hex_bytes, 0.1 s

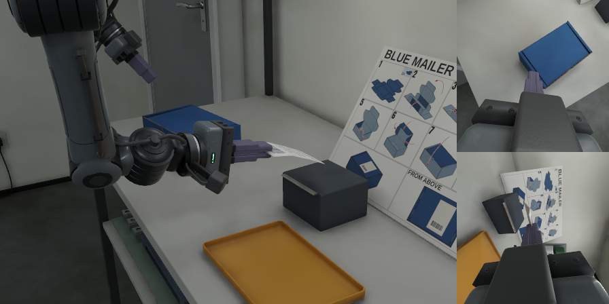R 41 352 866, 86 18 48, 15 -98 9, 0. L -214 342 1365, 64 76 -11, -18 0 -98, 0. Base. Camera 511, -2 38 93, 100 4 0

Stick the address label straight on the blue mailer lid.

800800800800800800FFF800800800800800800FFF800800800
